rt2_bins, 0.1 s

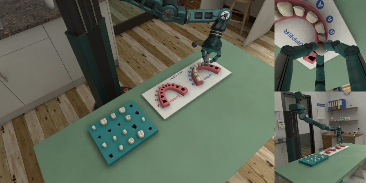R 572 216 66, 4 3 -100, -2 100 3, 18, tips 0 -16 152, 16 9 152, -15 8 152. Base. Camera 702 -605 776, -39 48 -78, 83 56 -7

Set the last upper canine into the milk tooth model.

0 128 128 125 128 128 128 250 128 128 128 128 128 128 128 128 128 128 128 128
